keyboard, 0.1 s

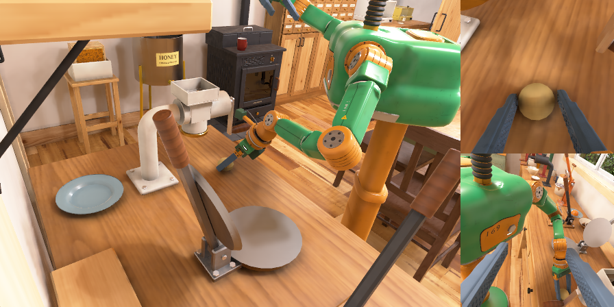R 167 123 1010, 33 42 -84, -89 -15 -42, 80. L 26 524 804, -52 79 33, 53 -1 85, 54. Camera 545, 4 52 85, 100 -7 0

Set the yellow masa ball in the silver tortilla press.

L> s1 x3
